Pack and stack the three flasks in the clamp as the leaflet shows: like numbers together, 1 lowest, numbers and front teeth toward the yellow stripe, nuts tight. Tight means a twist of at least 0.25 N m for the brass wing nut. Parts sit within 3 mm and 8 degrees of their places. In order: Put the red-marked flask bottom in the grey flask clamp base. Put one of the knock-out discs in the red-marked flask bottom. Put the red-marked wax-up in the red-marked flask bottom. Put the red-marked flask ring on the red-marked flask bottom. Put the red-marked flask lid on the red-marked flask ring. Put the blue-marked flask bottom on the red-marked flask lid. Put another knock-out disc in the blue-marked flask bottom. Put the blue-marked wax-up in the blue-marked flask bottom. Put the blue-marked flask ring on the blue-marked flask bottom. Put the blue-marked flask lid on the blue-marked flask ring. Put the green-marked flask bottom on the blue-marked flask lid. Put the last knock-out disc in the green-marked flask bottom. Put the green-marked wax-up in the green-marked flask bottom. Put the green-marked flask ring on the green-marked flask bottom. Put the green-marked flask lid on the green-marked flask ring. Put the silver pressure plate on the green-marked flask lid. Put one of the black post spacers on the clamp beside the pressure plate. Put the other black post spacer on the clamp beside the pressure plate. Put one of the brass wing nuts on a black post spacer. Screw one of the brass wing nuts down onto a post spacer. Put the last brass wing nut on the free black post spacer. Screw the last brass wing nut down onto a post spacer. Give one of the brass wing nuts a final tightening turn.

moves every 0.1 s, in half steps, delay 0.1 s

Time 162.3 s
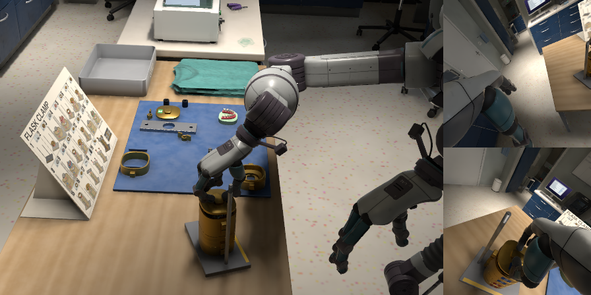C533 R508715521497600499405497471007t526538634i528575636m509556579e560682641 L578674438500600500591500541119t522514652i530370654m506370654e705630397

R502504499500492494500
R502506499
R501508502499498498500
R501510502
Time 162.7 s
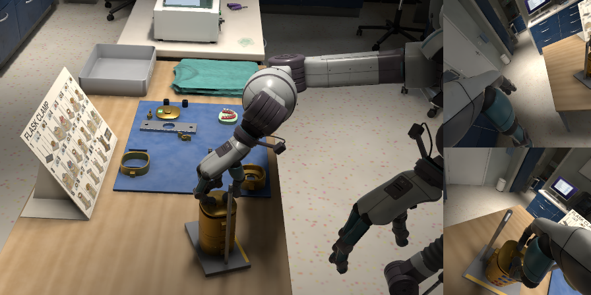C533 R509717521500600499406500467007t526538634i528575636m509556579e560683641 L578674438500600500591500541119t522514652i530370654m506370654e705630397

R500508500
R502508499
R502506499
hold
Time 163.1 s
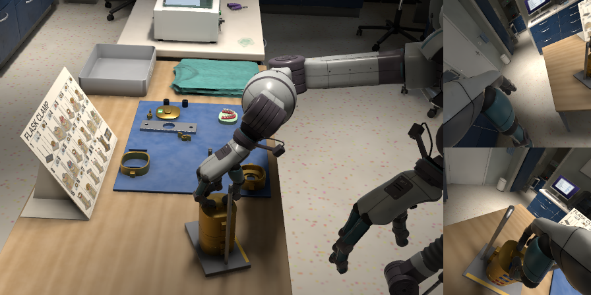C533 R509718521500600499406500467007t526538634i528575636m509556579e560684641 L578674438500600500591500541119t522514652i530370654m506370654e705630397

R500498500
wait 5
R500500500t501510495i501491496
Rt500502499i500498499
Rt500499500i500501500
hold
Rt500498500i500502500
Rt500498500i500504500m500499502
Rt499496500i499506500m500499507
Rt499498499m500498509
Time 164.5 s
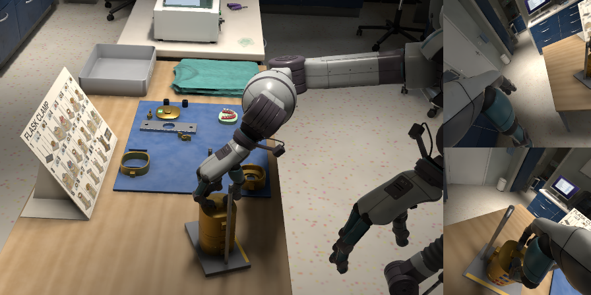C533 R509718521500600499406500467010t526536634i528578636m509555580e560684641 L578674438500600500591500541119t522514652i530370654m506370654e705630397

Ri499502499m500499509
Ri499500499m500500507
R500494500m500501505
R500478500502500499500
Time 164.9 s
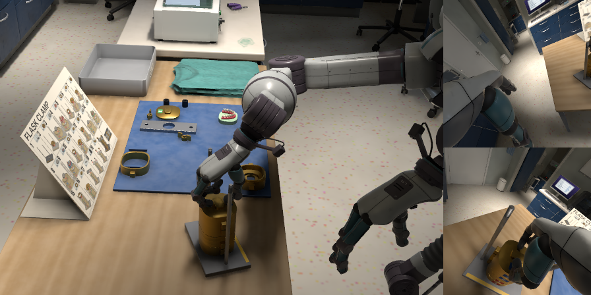C533 R509718521500600499406500467013t525534633i526581635m509554590e560684641 L578674438500600500591500541119t522514652i530370654m506370654e705630397

R502460499m500500502
R502450499
R502454499
R500474500
